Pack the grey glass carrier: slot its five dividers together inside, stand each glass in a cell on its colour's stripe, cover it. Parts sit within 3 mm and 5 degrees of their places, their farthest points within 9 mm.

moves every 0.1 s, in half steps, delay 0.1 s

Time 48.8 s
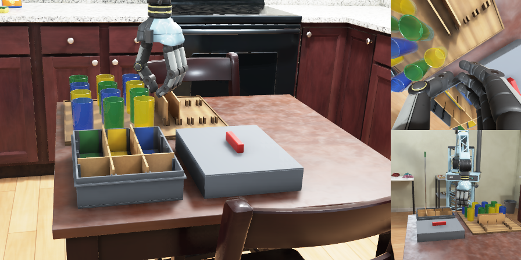C520 R480589572500600502594501466009t500483675i530515678m500515678r470515678e394443562

R511500606499458504500
R511500606499458504500
R513498604499460504500
R511500606501460503500
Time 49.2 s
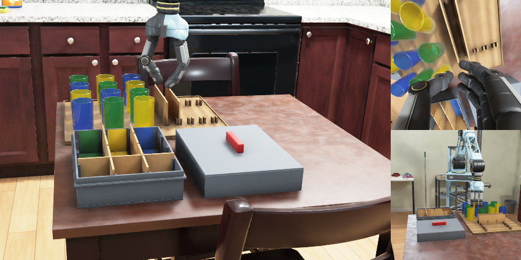C520 R482589594496600501600504495009t500483675i530515678m500515678r470515678e397448570

R512502609499462502500
R510510608499470502500
R511518599499480502500
R507530572501490503500
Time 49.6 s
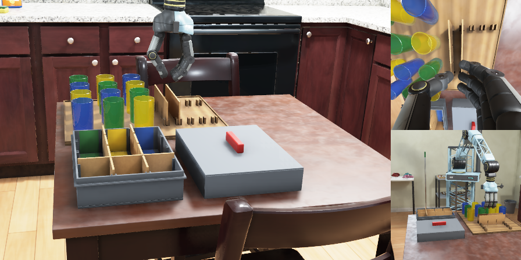C520 R485590616494600499598506521009t500483675i530515678m500515678r470515678e400455580

R504534541500496500500
R501522513
R501506503501500498500
hold
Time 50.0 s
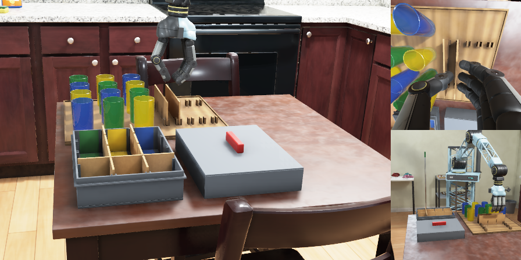C520 R486596626493600498596507525009t500483675i530515678m500515678r470515678e402462586

hold
hold
R500516500
R500532500
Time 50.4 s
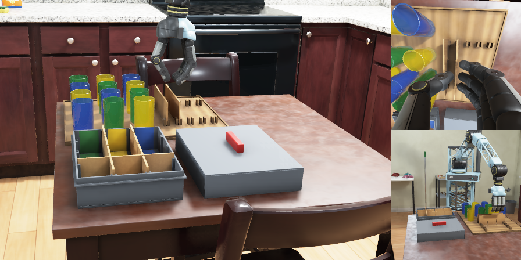C520 R486596626493600498597507525009t500483675i530515678m500515678r470515678e402462586

R498544499
R500544500
R498538499
R500530500
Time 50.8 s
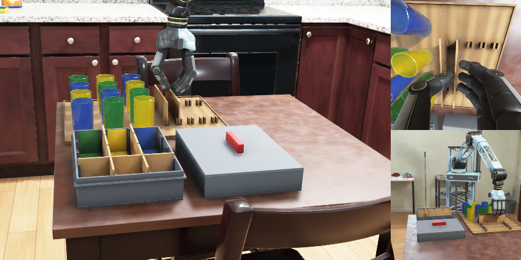C520 R485604626493600498597507525009t500483675i530515678m500515678r470515678e405466587

R500516500
hold
hold
R498500499
hold
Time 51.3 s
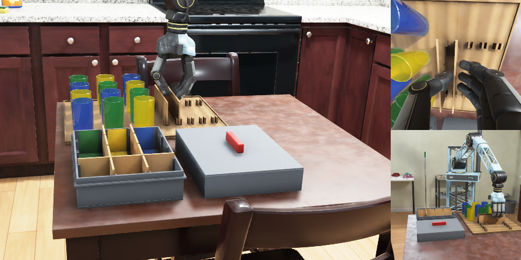C520 R486607626493600498597507525009t500483675i530515678m500515678r470515678e406469587

Rt500503500i500496500m500497500r500497500
Rt500504500i500495500m500496500r500496500
Ri500495500m500496500r500496500
Rt500504500i500494499m500495500r500496500
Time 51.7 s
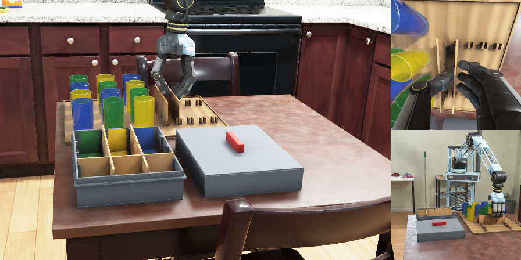C520 R485607626493600498597507525006t500484675i530513678m500513678r470513678e406468587

Rt500499500m500495500r500495500
Rt500501500i500499500m500501500r500500499
Rt500508497i500497499m500498499r500498499
Rt500516493i500494497m500495497r500495497
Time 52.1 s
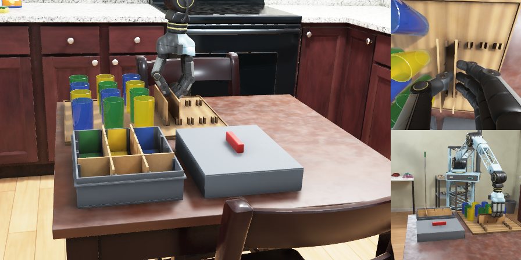C520 R485607626493600498597507525002t500484676i530509678m500510678r470510678e406468587

R500490500t500519491i500491496m500491496r500491497
R500474500i500490496m500491496
R498446499m500490496r500491497
R499420497r500491496
